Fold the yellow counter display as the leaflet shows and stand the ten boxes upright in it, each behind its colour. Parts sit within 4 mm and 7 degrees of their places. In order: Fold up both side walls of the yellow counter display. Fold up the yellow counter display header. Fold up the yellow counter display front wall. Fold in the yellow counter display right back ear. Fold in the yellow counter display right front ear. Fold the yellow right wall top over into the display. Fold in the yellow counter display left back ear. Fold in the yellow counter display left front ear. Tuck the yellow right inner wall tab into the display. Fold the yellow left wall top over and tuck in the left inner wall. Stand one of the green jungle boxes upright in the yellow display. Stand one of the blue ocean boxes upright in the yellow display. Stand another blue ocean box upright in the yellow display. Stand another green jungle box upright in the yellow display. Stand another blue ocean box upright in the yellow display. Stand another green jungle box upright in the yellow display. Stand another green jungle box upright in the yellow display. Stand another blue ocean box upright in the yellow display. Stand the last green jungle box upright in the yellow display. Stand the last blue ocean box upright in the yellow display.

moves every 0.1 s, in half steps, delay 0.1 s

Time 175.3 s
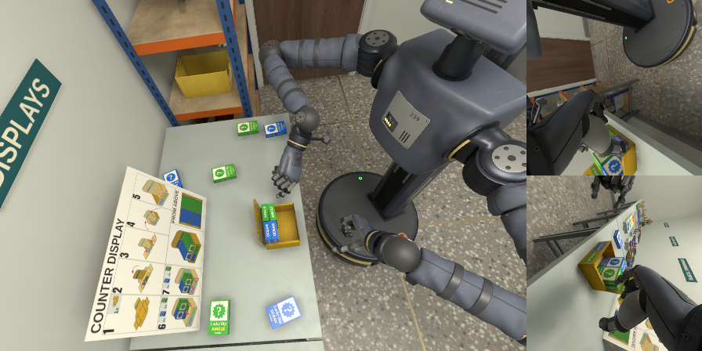C560 R493675345436577492512500401048t515504624i515590625m506543574r490541566l479539560e496632451 L538685301430571503460464416043t515493624i515414626m506457574r490460566l478461559e624629237

R478508605506500462500
R476508604506500462500
R477510604505498460500
R477510602505498460500
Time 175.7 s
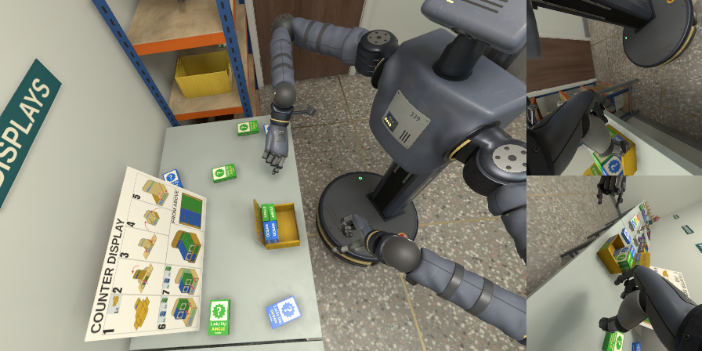C560 R489678370462593495513500401048t515504624i515590625m506543574r490541566l479539560e509626475 L538685301430571503460464416043t515493624i515414626m506457574r490460566l478461559e624629237

R479512601506498462500
R481514600507498461500
R481514600506496462500
R481516600506496462500
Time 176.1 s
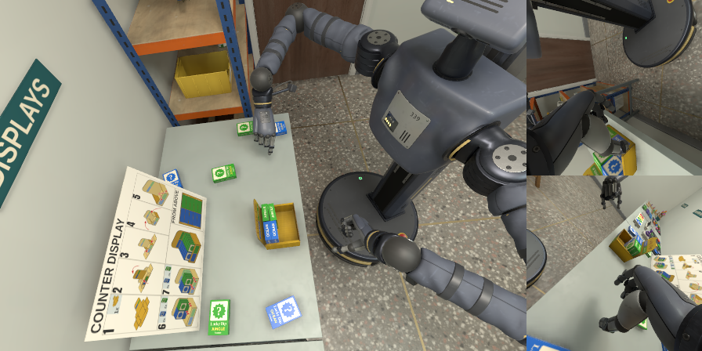C560 R486680392490599498514500401048t515504624i515590625m506543574r490541566l479539560e520626487 L538685301430571503460464416043t515493624i515414626m506457574r490460566l478461559e624629237

R480520598506498462500
R482524591506498464500
R486530569507498472500
R490532544506498481500
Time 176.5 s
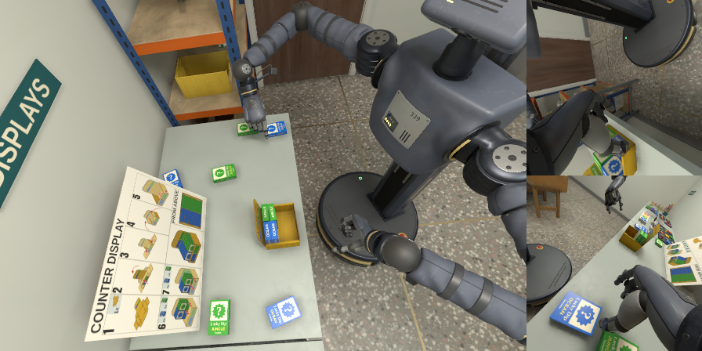C560 R483684413517599501516499401048t515504624i515590625m506543574r490541566l479539560e524627489 L538685301430571503460464416043t515493624i515414626m506457574r490460566l478461559e624629237

R495520521503498490500
R499508509
hold
hold
